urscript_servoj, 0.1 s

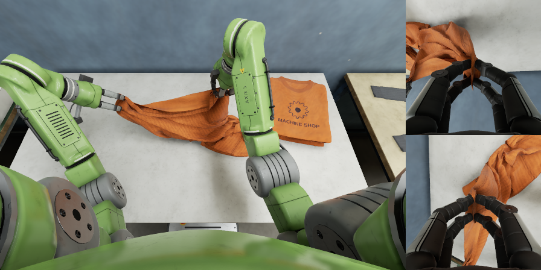R joints -15 -10 78 60 127 143 -58, 539 -59 263, 28 13 -95, -90 -30 -31, 0, tips 18 -5 148, 18 10 148, -18 7 148, -18 -8 148. L joints 31 -21 73 79 146 158 -11, 479 289 266, 39 -36 -85, 40 89 -20, 0, tips 19 8 148, 18 -8 149, -18 -10 148, -18 6 148. Torso joints 751. Base. Head 0 63. Camera 96 1 777, 45 0 -89, 0 -100 0
servoj([-0.2676, -0.1808, 1.3670, 1.0544, 2.2084, 2.4987, -1.0152]) # right
rq_move(255) # right
set_thumb([0.018, -0.005, 0.148]) # right
set_index([0.018, 0.010, 0.148]) # right
set_middle([-0.018, 0.007, 0.148]) # right
set_ring([-0.018, -0.008, 0.148]) # right
servoj([0.5475, -0.3598, 1.2769, 1.3717, 2.5526, 2.7578, -0.1963]) # left
rq_move(255) # left
set_thumb([0.019, 0.008, 0.148]) # left
set_index([0.018, -0.008, 0.149]) # left
set_middle([-0.018, -0.010, 0.148]) # left
set_ring([-0.018, 0.006, 0.148]) # left
set_torso([0.751])
set_base([0.000, 0.000, 0.0000])
set_head([-0.0007, 1.1007])

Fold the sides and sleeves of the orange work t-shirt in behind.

servoj([-0.2466, -0.2162, 1.3669, 1.1432, 2.2040, 2.5176, -0.8888]) # right
set_thumb([0.019, 0.016, 0.137]) # right
set_index([0.018, -0.019, 0.133]) # right
set_middle([-0.018, -0.019, 0.133]) # right
set_ring([-0.018, 0.019, 0.133]) # right
servoj([0.5381, -0.3455, 1.2812, 1.3815, 2.5624, 2.7678, -0.1775]) # left
set_thumb([0.019, -0.013, 0.138]) # left
set_index([0.018, 0.022, 0.132]) # left
set_middle([-0.018, 0.017, 0.133]) # left
set_ring([-0.018, -0.023, 0.132]) # left
